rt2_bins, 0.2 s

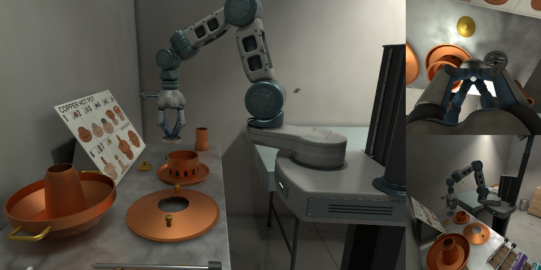R 525 -189 956, 0 -1 -100, -55 -84 1, 10, tips 0 -13 156, 13 0 156, 0 15 157, -15 0 157. Base. Camera 328 739 1223, 8 -96 -28, -100 -9 0

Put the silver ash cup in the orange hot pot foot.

0 107 159 130 128 128 128 255 128 128 128 128 128 128 128 128 127 128 128 128 128 128 128
